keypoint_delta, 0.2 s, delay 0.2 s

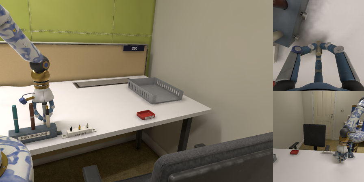R -379 457 817, 0 100 2, -52 -2 86, 9, tips 0 -12 146, 11 6 145, -11 6 146. Base. Camera 495, 3 34 94, 100 -9 0

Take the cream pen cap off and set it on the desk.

R500501500502499496497499504t500499500i501500500m499501500 B500500500
